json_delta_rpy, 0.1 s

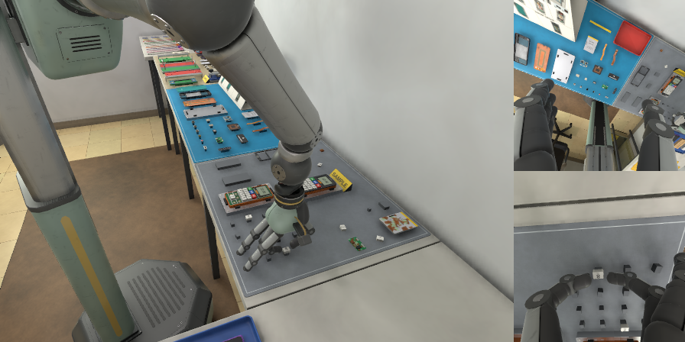R 247 -550 18, 1 -1 -100, -94 33 -1, 20, tips 0 -20 129, 23 102 129, 0 18 131, -23 102 129. L 595 52 429, 0 0 -100, 0 -100 0, 126, tips 0 76 145, 23 -74 147, 0 -74 147, -23 -74 147. Base. Camera -113 -866 557, 54 63 -56, 76 -65 0

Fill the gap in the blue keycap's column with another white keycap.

{"right": {"position": {"x": 0.2, "y": -0.3, "z": -1.1}, "rotation": {"roll": -0.2, "pitch": 0.2, "yaw": -0.3}, "grip": 0.09, "middle": {"middle_x": 0.0, "middle_y": -2.2, "middle_z": 0.3}}}
